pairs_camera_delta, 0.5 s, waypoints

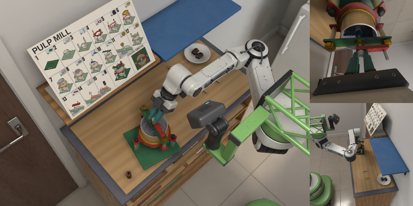R -5 65 1281, -43 75 49, 66 64 -39, 18. Base. Camera 1359, 0 -53 -85

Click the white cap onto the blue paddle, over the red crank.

position x=+0 y=+0 z=+0 grip=+11 | base forward=+0 left=+0 turn_left=+0.0
